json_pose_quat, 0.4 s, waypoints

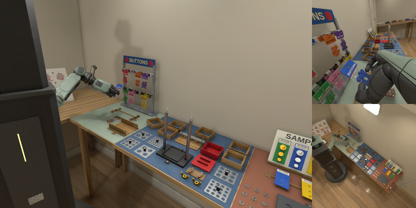R 244 -548 167, 17 -69 -70, -97 -23 0, 24, tips 23 27 129, 22 86 130, 8 54 76, -13 51 68. Base. Camera -827 -32 552, 72 -60 -36, -63 -78 4
{"arm": {"position": [0.244, -0.548, 0.167], "rotation": [0.238, 0.724, -0.571, 0.303], "gripper": 0.024, "thumb": [0.023, 0.027, 0.129], "index": [0.022, 0.086, 0.130], "middle": [0.008, 0.054, 0.076], "ring": [-0.013, 0.051, 0.068]}, "base": [0.000, 0.000, 0.000]}

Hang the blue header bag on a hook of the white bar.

{"arm": {"position": [0.253, -0.620, 0.231], "rotation": [0.349, 0.648, -0.512, 0.443], "gripper": 0.009, "thumb": [0.023, 0.032, 0.127], "index": [0.023, 0.081, 0.128]}}
